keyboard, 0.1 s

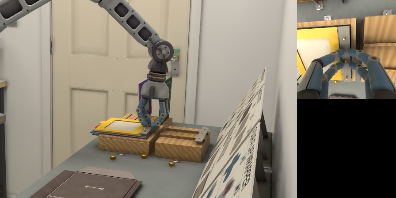R 25 402 1508, -9 100 2, 95 9 -29, 9, tips 19 -13 145, 18 12 145, -18 13 146, -18 -14 146. Camera 1304, 1 21 98, 100 -4 0

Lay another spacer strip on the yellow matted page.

> a1 f2 k1 l1 x9
